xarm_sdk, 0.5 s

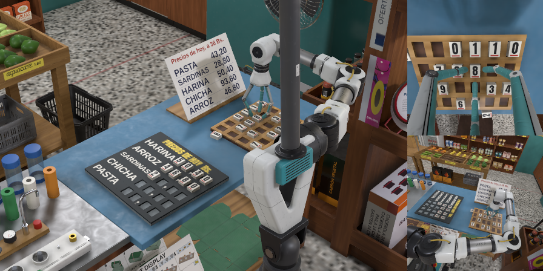R 554 -468 48, 0 0 -100, -46 -89 0, 42, tips 0 -27 200, 24 14 200, -24 13 200. Base. Camera -830 1106 1383, 60 -56 -57, -67 -74 1
arm.set_servo_cartesian([553.6, -468.4, 47.7, -179.9, 0.3, -27.5])
arm.set_gripper_position(206)
arm.move_thumb(0.0, -27.4, 199.8)
arm.move_index(24.2, 14.2, 200.0)
arm.move_middle(-23.9, 13.3, 200.2)
base.move(0.0, 0.0, 0.0)

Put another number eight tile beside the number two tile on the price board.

arm.set_servo_cartesian([552.1, -468.9, 34.5, -179.9, 0.3, -27.0])
arm.set_gripper_position(209)
arm.move_thumb(0.0, -27.5, 199.7)
arm.move_index(24.8, 14.3, 200.0)
arm.move_middle(-24.7, 13.6, 200.1)
base.move(0.1, -0.1, 0.0)
